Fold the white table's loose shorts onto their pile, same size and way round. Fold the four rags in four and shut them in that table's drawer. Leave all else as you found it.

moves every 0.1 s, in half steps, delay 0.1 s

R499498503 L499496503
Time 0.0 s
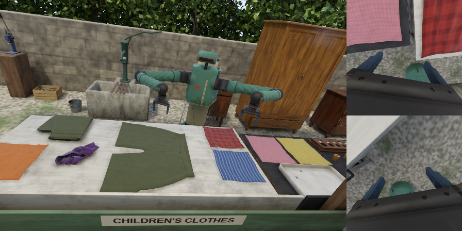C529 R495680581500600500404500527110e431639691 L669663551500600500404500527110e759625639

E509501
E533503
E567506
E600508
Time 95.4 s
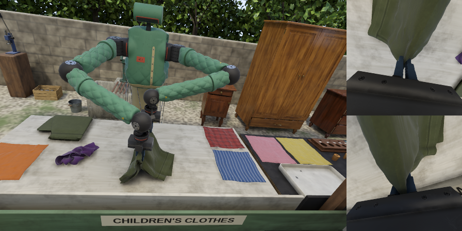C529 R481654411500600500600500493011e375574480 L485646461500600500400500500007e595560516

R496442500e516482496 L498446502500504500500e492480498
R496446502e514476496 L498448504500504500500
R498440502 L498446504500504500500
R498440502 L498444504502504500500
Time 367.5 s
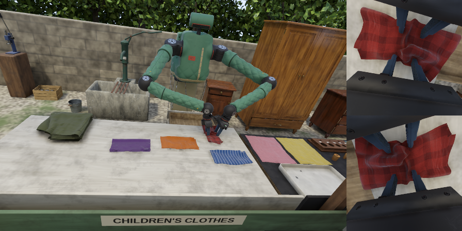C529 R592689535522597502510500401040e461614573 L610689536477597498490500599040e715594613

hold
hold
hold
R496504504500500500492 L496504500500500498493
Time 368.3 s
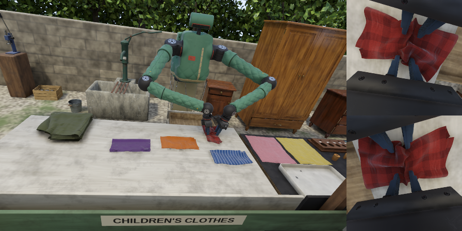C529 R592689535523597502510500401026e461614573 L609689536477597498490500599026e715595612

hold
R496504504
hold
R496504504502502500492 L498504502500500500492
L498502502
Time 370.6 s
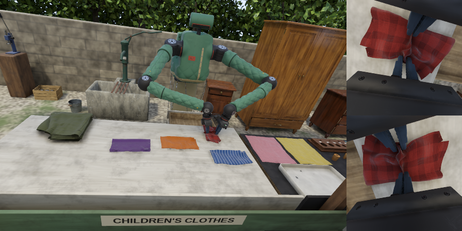C529 R592685535522597502510500400002e460612572 L609685536477597498490500600011e716592613

R498434504498500500500e498468488 L498434506498500500500
R498436508496498498500 L498438508496498500500
R498440508496498498500 L498440508
R498442508496500500500 L498442510496500500500
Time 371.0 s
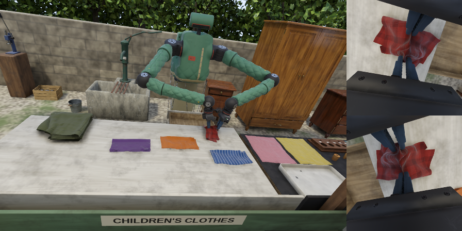C529 R592672535523597500510498401002e457605571 L609672537478597495490503599011e719586614

R496440514494500500500 L496438516494500500500
R496438524492500500500 L494438524494498498500
R494446534494500500500 L494446532494500498500e510478506
R494460538494500498500 L494460538494500500500
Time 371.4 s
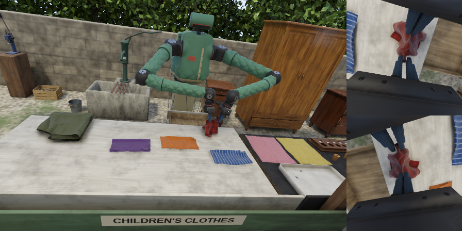C529 R591659539523597495510493401002e455600570 L609660541479597491490507599011e723580617

R496470544492500498500 L494472546492500500500
R496480552492498500500e492496502 L494482552492500498500
R494488560492498500500e492496502 L494488558492500498500
R494492564492500498500 L494490564492500500500
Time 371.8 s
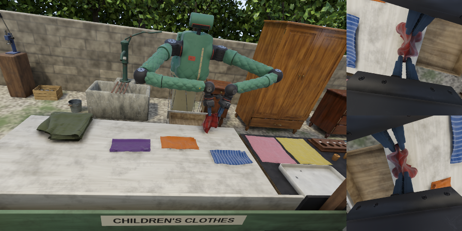C529 R591654547524597491510488401002e452599570 L608655549479597486490512599011e726579621

R494500566494500498500 L494498566494500500500
R494504566494500500500 L494504564494500498500
R494514562492500500500 L494514562492500498500e508512516
R496522556492500500500 L494522558492500500500e510514518
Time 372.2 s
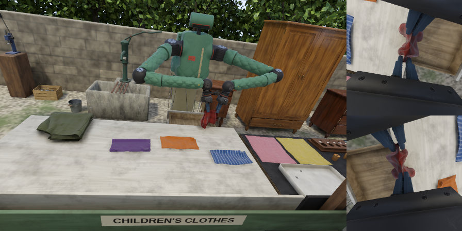C529 R589654561524596485510483402002e450600572 L607654563480596481490518598011e731580627

R496530540492500500500 L496530542492502500500
R496536522494500498500 L496536522
R496546510494500498500 L496546510496500498500
R496554506 L498554506494500498500
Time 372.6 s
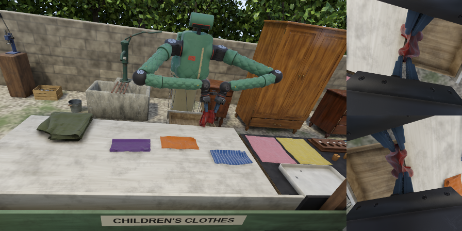C529 R589662570525595480510477403002e450607574 L607662572480595475490523597011e732585630

R498548504496500500500 L498548504
R498536504496500500500 L498536502
R498520504 L498518502498498500500
L498504504
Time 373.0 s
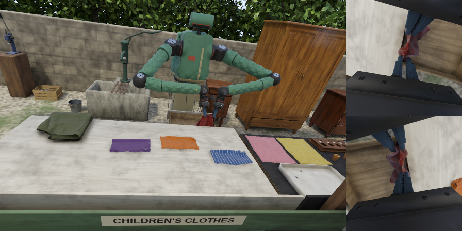C529 R589672571525594477510474404002e450612576 L607672572480594473491525596011e731590631

hold
hold
hold
hold
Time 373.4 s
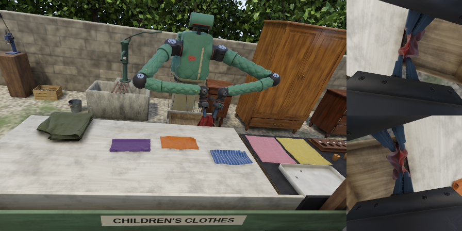C529 R589672571525594477510474404002e450612576 L607672573480594473490526596011e731590631

hold
hold
hold
hold
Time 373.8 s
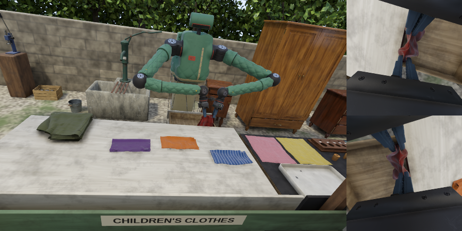C529 R589672571525594477510474404002e450612576 L607672572480594473490526596011e731590631

hold
hold
hold
hold
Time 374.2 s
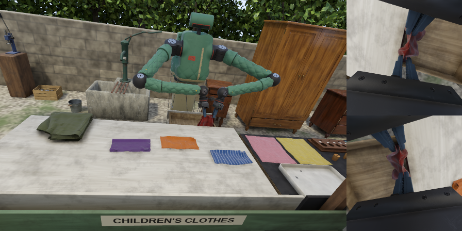C529 R589672571525594477510474404002e450612576 L607672572480594473490526596011e731590631

hold
hold
hold
hold
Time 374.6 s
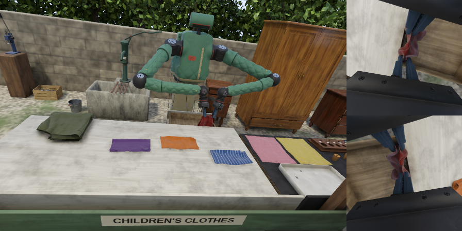C529 R589672571525594477510474404002e450612576 L607672572480594473490526596011e731590631

hold
hold
hold
R498496516506500500500 L498496516506500500500
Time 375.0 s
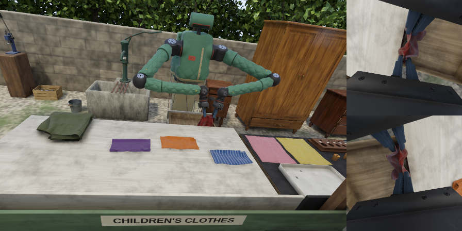C529 R589672571525594477510474404002e450612576 L607672572480594473490526596011e731590631

R496494532512500500500e502498498 L496494532512500502500
R496492546518500502500 L494492544518500502500e502488496
R494492552522500502500 L494492552522502502500
R494494556524500502500 L494494556524502502500
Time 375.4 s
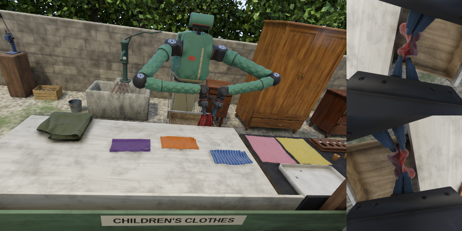C529 R588671579524596489510486401002e450612576 L606671581479596484490514599011e732588631

R494496558524500502500 L494496558524500502500
R494496558522500504500 L494496558524500502500
R494496558522500502500 L494496558524500502500
R496498556520500502500 L494498558520500502500
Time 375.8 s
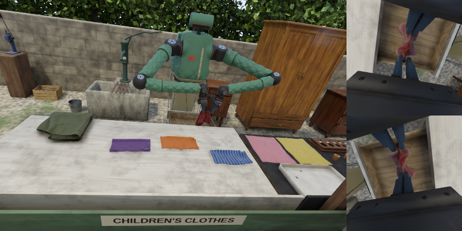C529 R587671591522597506510504401002e450615577 L605671593477597502490496599011e733588633

R496498558518500502500 L494498560518500502500e500500502
R496500560518500502500 L496500560518500502500
R494502562518500502500 L496500560518500502500
R494502560518500502500e504516506 L494502560516500500500
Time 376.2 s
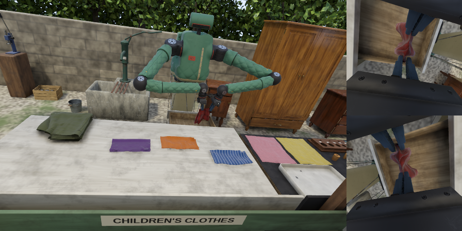C529 R587671604521596519509517402002e451619579 L604672606475596515490483598011e734589635

R496502556516500500500e504514506 L494504556516500500500
R496506554516500500500 L494506554516500502500
R494508550514500502500 L496508548514500502500
R494520548512498502500 L494520548512500500500
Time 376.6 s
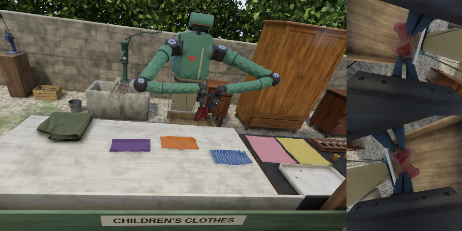C529 R586673615520594529509528404002e451622581 L604673617475593525490472595011e735591637

R494534544510498500500 L494534544510500500500
R494542530510500500500 L494542528508500502500
R496544510 L498544510506500502500e490516494
R498548492506500500500 L500546492504500500500e486514486
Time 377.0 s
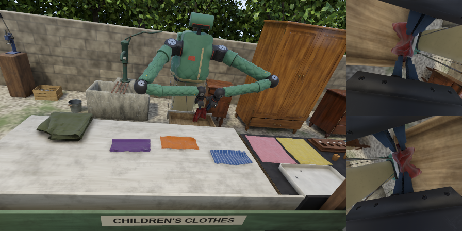C529 R585682622519591536510534407002e450628584 L603682623474591531491465593011e733596637

R500548478 L500548478504500500500
R502548472504500500500 L500548472504500500500
R502546470504500500500 L502544472504500500500
R502544470504500500500 L502544470504500500500
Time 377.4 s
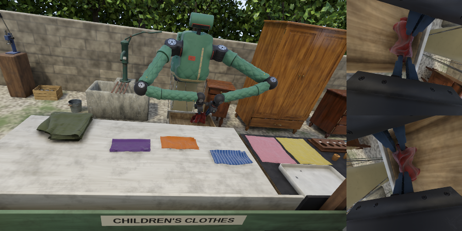C529 R586693616519590539510538408002e451632587 L604693617474590535491462592011e730600634

R502540468504500500500 L502542468
R502540466504500502500 L502540466502500500500
R502540466 L502538466504500500500
R502538466502500500500 L502536464
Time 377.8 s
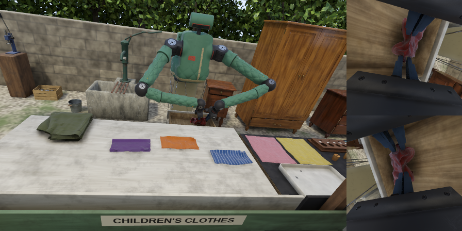C529 R587702608518589542509541409002e453634587 L604703610473589537491459591011e727605631

R502538464 L502536462502500500500
R502534462502502500500e516504496 L502534462e478512476
R502532462 L502534462
R502524468 L502524470
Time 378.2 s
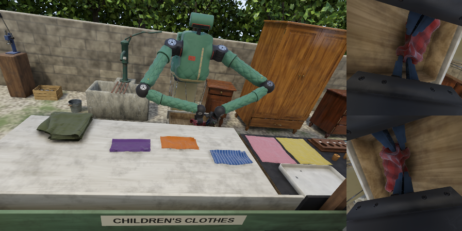C529 R588711600518588543509542410002e455635587 L605711601473588539491458590011e723607627

R500518478 L502516480
R500506488 L500506488
hold
L498498502
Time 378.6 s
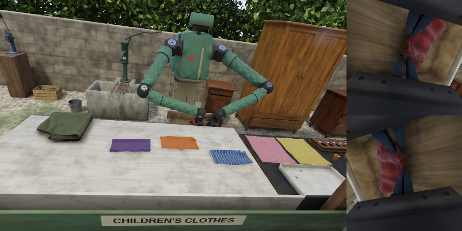C529 R588713596518588543509542410002e456636587 L606713598473588538491458590011e722608627

hold
R498494502 L498494502
R498480506498500500500 L498478506498500500500
R496462510496500500500 L498460510496500498500
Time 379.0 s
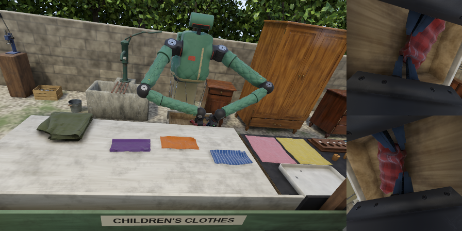C529 R588713596518588543509542410002e456636587 L606713598473588538491458590011e722608627

R496442510492500498500 L498444510492500498500
R498432508490498498500 L498432508490500500500
R500426502490498498500 L498426502490500500500e516462502
R502426496490500500500 L500426498490500498500
